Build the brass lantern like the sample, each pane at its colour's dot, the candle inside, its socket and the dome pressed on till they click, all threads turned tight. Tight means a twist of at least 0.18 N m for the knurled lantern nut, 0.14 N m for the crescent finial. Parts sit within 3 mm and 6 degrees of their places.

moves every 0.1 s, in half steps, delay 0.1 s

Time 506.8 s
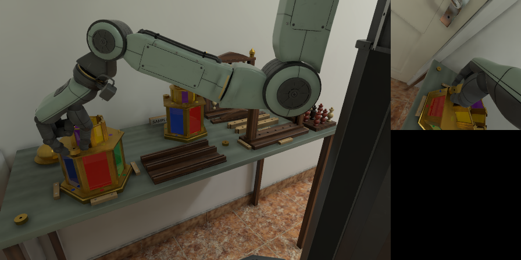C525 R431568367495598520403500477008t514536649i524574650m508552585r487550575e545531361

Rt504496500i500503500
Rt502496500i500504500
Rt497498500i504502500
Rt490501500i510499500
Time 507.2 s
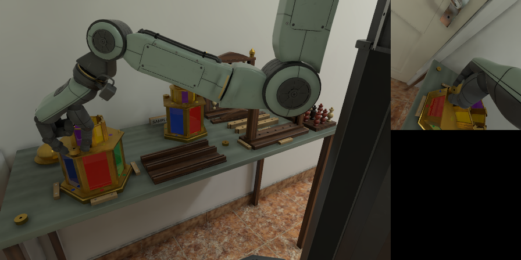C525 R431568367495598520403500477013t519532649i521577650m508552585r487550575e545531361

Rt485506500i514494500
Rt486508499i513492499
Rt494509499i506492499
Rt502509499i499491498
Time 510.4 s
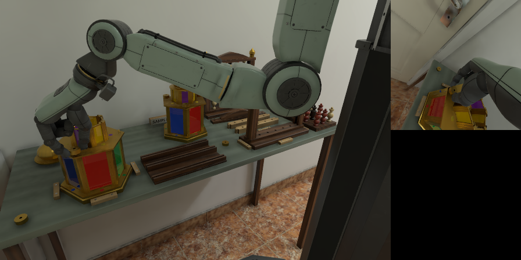C525 R431568367495598520403500477005t511538649i529571650m508552585r487550575e545531361

Rt511509497i495492497
Ri497491497
Rt504498500i498501500
Rt502495500i499504500
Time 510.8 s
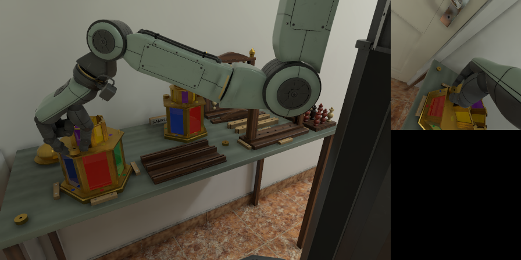C525 R431568367496598520403500477008t518536648i522574651m508552585r487550575e545531361

Ri500504499
Rt495498500i505502500
Rt488502500i511499500
Rt484507500i514494500
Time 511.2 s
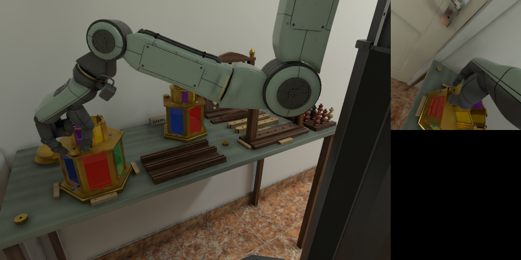C525 R431568367495598520403500477014t516532649i525578650m508552585r487550575e545531361

Rt488508500i512492500
Rt496509500i504492499
Rt503510499i497491498
Rt508511499i494489497
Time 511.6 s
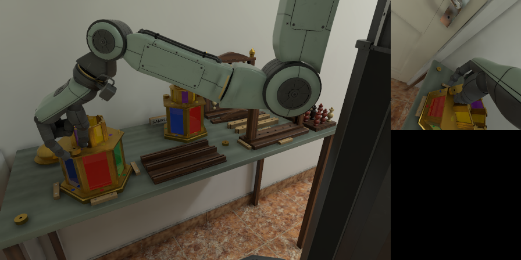C525 R431568367495598520403500477001t503541649i537569650m508552585r487550575e545531361

Rt509506499i495493498
hold
Rt509505499i495494498
Rt510505499i495494497
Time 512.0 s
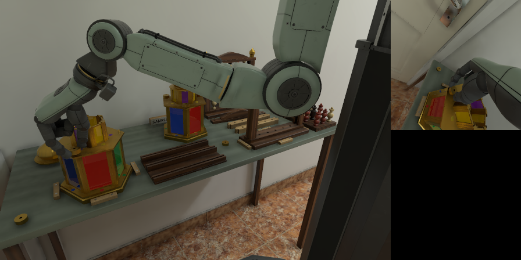C525 R431568367495598520403500477000t506541648i534567650m508552585r487550575e545531361

Rt512506499i494495497
Rt512506498i493494497
Rt512507498i493493497
Rt512509497i495492497
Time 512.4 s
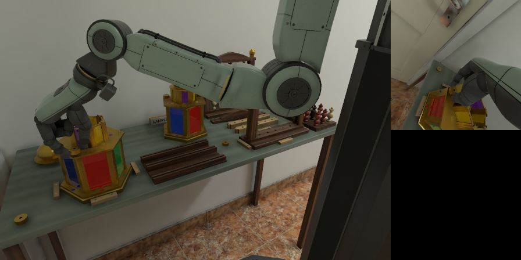C525 R431568367495598520403500477006t511537649i527572650m508552585r487550575e545531361

Ri497491497
Rt506500500i497500500
Rt504497500i498503500
Rt503496500i500504499
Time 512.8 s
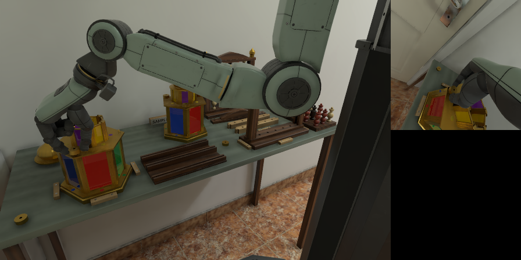C525 R431568367495598520403500477010t517535649i521575651m508552585r487550575e545531361

Rt498497500i503503499
Rt491500500i509500500
Rt485505500i513495500
Rt486508500i514492500
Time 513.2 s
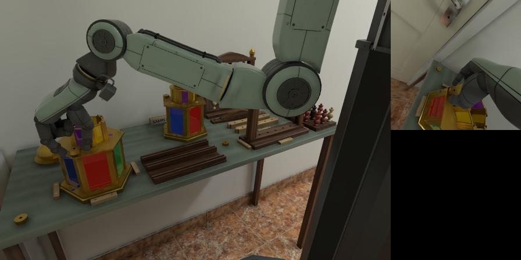C525 R431568367495598520403500477014t513532649i528578650m508552585r487550575e545531361

Rt492509500i507492500
Rt501509499i500491499
Rt506510499i494490498
Rt509510499i494490497
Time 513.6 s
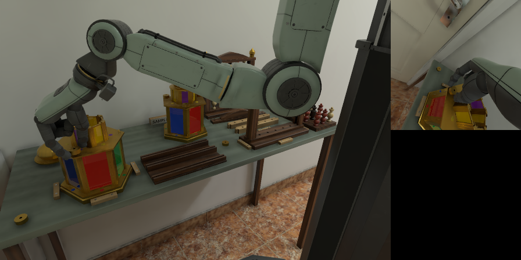C525 R431568367495598520403500477000t504541649i537567650m508552585r487550575e545531361

Rt509506500i495493498
Rt509506499
Rt510506499i495494497
Rt511506499i494494497
Rt512506498i493494496
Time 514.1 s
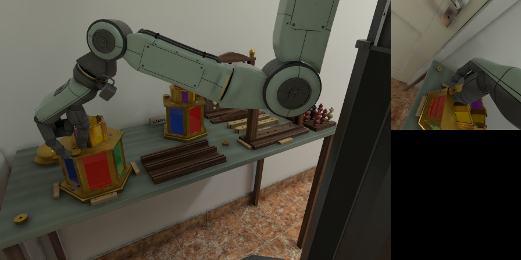C525 R431568367495598520403500477001t506540649i533569651m508552585r487550575e545531361

Rt513507498i493493497
Rt513508498i494492497
Rt511509498i495490497
Rt509510497
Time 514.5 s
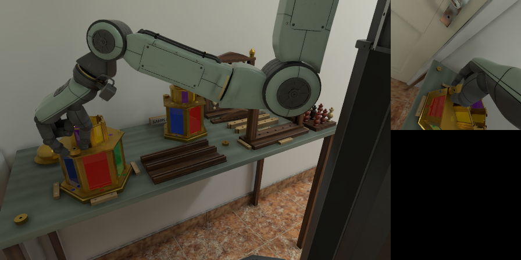C525 R431568367495598520403500477007t514537649i525574651m508552585r487550575e545531361

Rt503498499i498501499
Rt501495499i500504499
Rt500495500i502503499
Rt494498500i507501500
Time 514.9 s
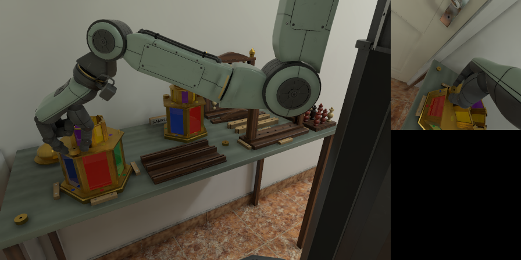C525 R431568367496598520403500477011t519534648i521576650m508552585r487550575e545531361

Rt488503500i512497500
Rt485507500i514493500
Rt489509500i510492500
Rt497509500i503492499
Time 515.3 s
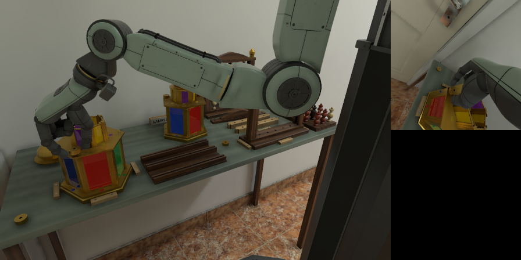C525 R431568367495598520403500477010t507535648i534574650m508552585r487550575e545531361

Rt504510500i496491499
Rt508510499i493490497
Rt509506500i495493498
Rt509505500i496494498
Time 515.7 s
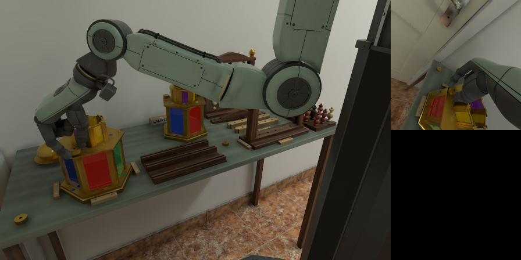C525 R431568367495598520403500477000t504543649i535567650m508552585r487550575e545531361

Rt510505499i496494497
Rt511505498i495495497
Rt512505498i494494497
Rt512506498i493494497
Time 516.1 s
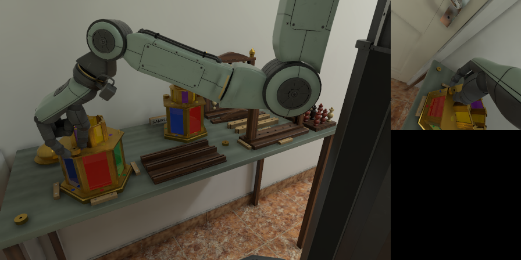C525 R431568367495598520403500477001t508540649i532569650m508552585r487550575e545531361

Rt512507498i494493497
Rt511509498i495492497
Ri497491497
Rt504499500i497501500
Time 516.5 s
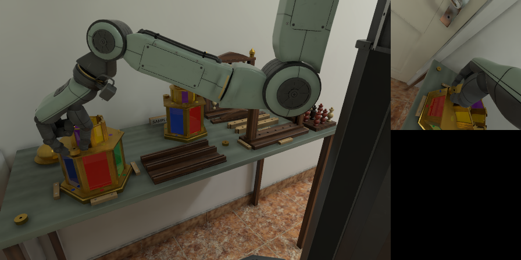C525 R431568367495598520403500477007t515536649i524573650m508552585r487550575e545531361

Rt503496500i498503500
Rt502495500i500504500
Rt497497500i504503500
Rt490501500i510499500
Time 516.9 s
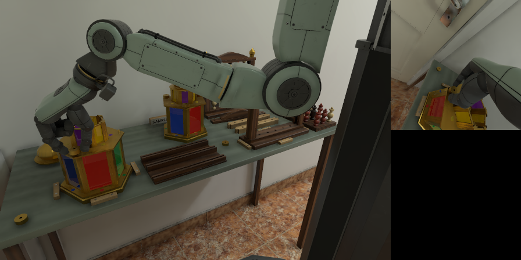C525 R431568367495598520403500477012t519533649i521576650m508552585r487550575e545531361

Rt485506500i514494500
Rt486508500i512492500
Rt494509499i506492499
Rt503510499i499491498
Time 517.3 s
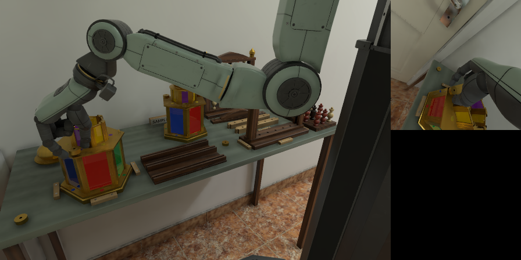C525 R431568367495598520403500477007t504536649i536573651m508552585r487550575e545531361

Rt507510499i494490497
Rt509506500
hold
Rt509505499i496494498
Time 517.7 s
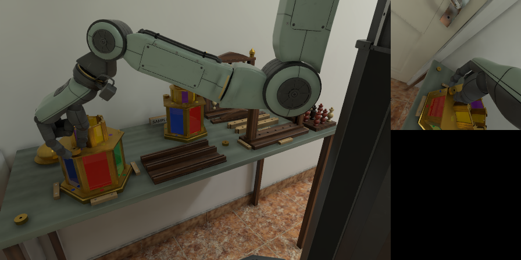C525 R431568367495598520403500477000t505542649i535567650m508552585r487550575e545531361

Rt510505499i495494498
Rt511505498i494495497
Rt512506498i493494497
Rt512507498i493493497
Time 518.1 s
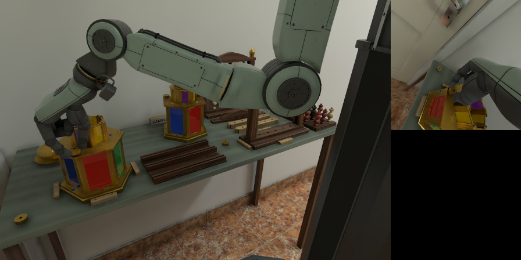C525 R431568367495598520403500477002t508539649i531570650m508552585r487550575e545531361

Rt512508498i494492497
Rt511509498i496491497
Rt506500500i496500500
Rt504498500i498502500
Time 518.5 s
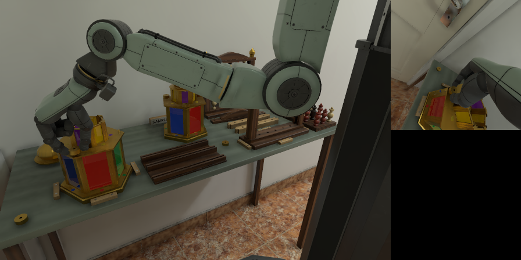C525 R431568367495598520403500477008t515536649i523574651m508552585r487550575e545531361

Rt503496499i500504499
Rt500497499i503503499
Rt493499500i508501500
Rt486504500i512496500
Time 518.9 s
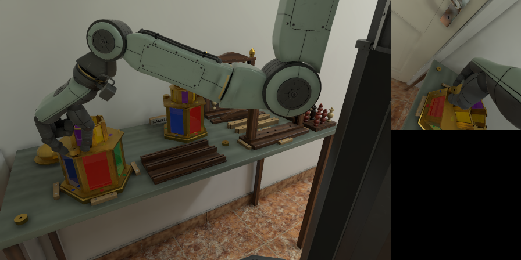C525 R431568367495598520403500477014t519532648i522577650m508552585r487550575e545531361

Rt485508500i514492500
Rt491509500i509492500
Rt499509500i502492499
Rt505510500i495490498
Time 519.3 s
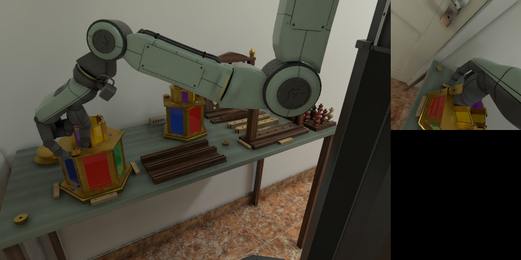C525 R431568367495598520403500477004t503538648i538571650m508552585r487550575e545531361

Rt508510499i493490497
Rt509506500i495493498
Rt509506499i495493497
Rt510505499i495494497
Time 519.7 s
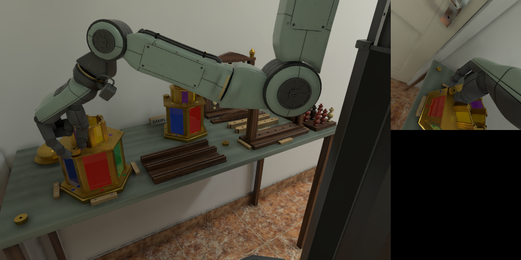C525 R431568367495598520403500477000t505542649i534568650m508552585r487550575e545531361

Rt511505499i494494497
Rt512506498i494494497
Rt513507498i494493497
Rt513508498i494492497
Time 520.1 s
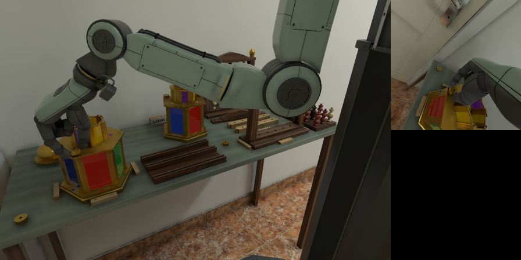C525 R431568367495598520403500477004t508538649i530571651m508552585r487550575e545531361

Rt512509498i495491497
hold
Rt504498499i498500499
Rt502495499i499503499
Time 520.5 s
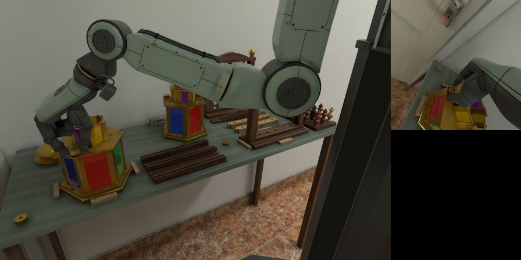C525 R431568367496598520403500477008t518536649i522574651m508552585r487550575e545531361

Rt500495499i500504499
Rt495498500i505502500
Rt488502500i511498500
Rt485507500i514493500
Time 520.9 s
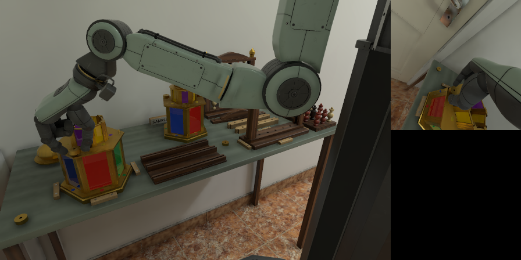C525 R431568367495598520403500477015t518531648i523578650m508552585r487550575e545531361

Rt488508500i512492500
Rt496509500i505492499
Rt504510500i498491498
Rt508511499i494489497
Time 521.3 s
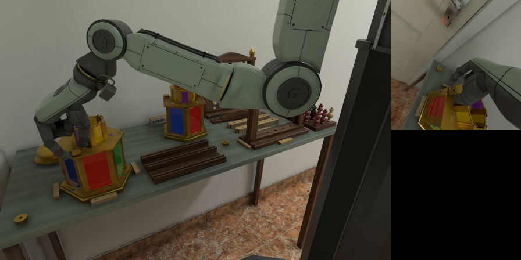C525 R431568367495598520403500477003t503539648i538570650m508552585r487550575e545531361

Rt509506500i494493498
Rt509505500
Rt509505499i495495498
Rt510505499i495495498
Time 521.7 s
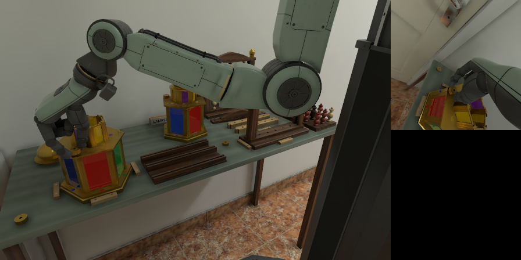C525 R431568367495598520403500477000t506542649i534567650m508552585r487550575e545531361

Rt511506498i494495497
Rt512506498i494494497
Rt512507498i494493497
Rt511508498i494492497
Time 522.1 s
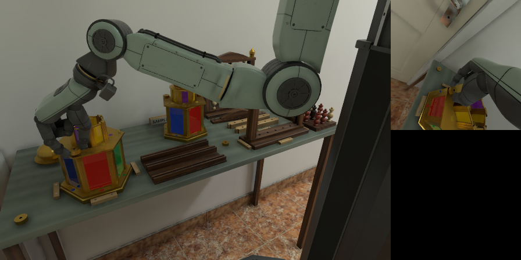C525 R431568367495598520403500477005t511538649i529572650m508552585r487550575e545531361

Rt510509497
Rt504499500i496501500
Rt503496500i499503500
Rt502495500i500504500
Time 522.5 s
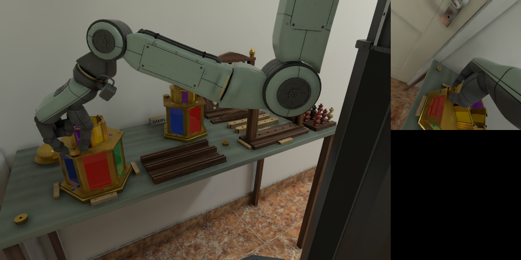C525 R431568367496598520403500477009t518536648i522574650m508552585r487550575e545531361

Rt498497500i503503500
Rt491500500i509500500
Rt485505500i513495500
Rt485508500i513492500
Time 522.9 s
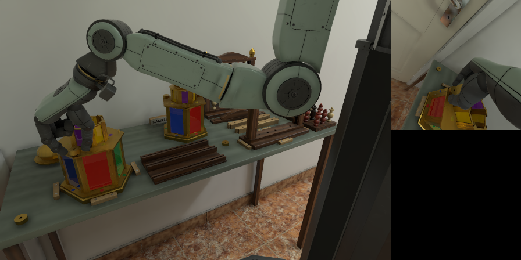C525 R431568367495598520403500477014t516531649i525578651m508552585r487550575e545531361

Rt492509499i507492499
Rt501510499i500492498
Rt506510499i495490497
Rt508510499i494490497
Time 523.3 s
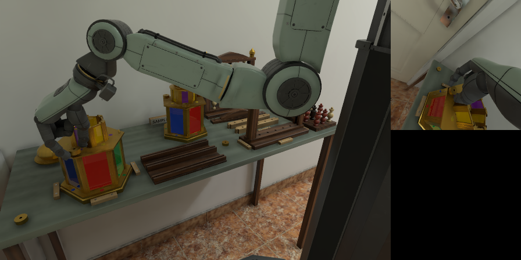C525 R431568367495598520403500477000t503541648i537568650m508552585r487550575e545531361

Rt509506500i496493498
Rt509505500i496494498
Rt510505499i495495498
Rt511504499i494495498
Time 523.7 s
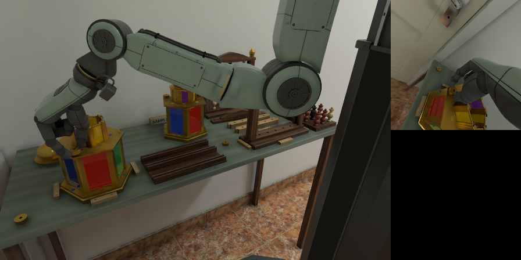C525 R431568367495598520403500477000t506542649i534567650m508552585r487550575e545531361

Rt512505498i493494497
Rt512506498i493493497
Rt513508498i494492497
Ri496491497
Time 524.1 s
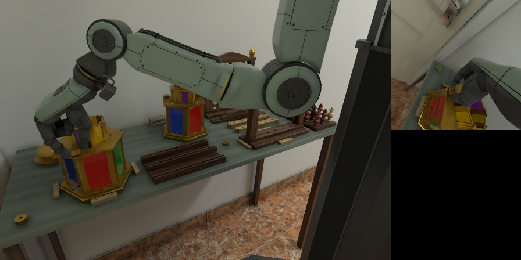C525 R431568367495598520403500477006t511537648i527572651m508552585r487550575e545531361

Rt510510498i497491497
Rt505498499i498502499
Rt503495499i499504499
Rt501496500i502504500
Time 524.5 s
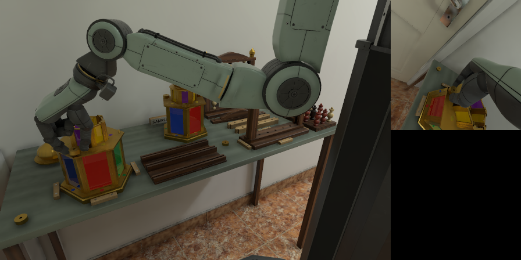C525 R431568367496598520403500477009t517535649i521575651m508552585r487550575e545531361

Rt494499500i506501500
Rt488503500i512497500
Rt485507500i514493500
Rt489509500i510492500
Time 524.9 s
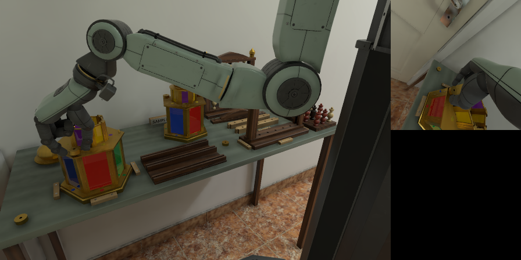C525 R431568367495598520403500477013t513532648i528577650m508552585r487550575e545531361

Rt497509500i503492499
Rt505510500i497490498
Rt508510499i494489497
Rt509506500i494493498
